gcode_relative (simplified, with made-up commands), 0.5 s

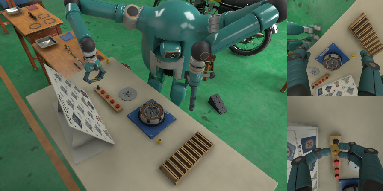R 349 -353 83, -1 0 -100, -87 49 1, 16, tips 0 -19 129, 12 15 131, -12 14 130. L 410 174 204, -1 1 -100, 97 25 0, 126, tips 0 76 145, 12 -74 146, -12 -74 147. Base. Camera 1066 162 848, -66 -21 -72, -31 95 1

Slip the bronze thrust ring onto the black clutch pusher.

T1 G91 G1 X1.5 Y4.1 Z-2.9 A0.1 B-0.1 C0.3 S1.2
T1 M100 (index) 0.0 -1.0 -0.9
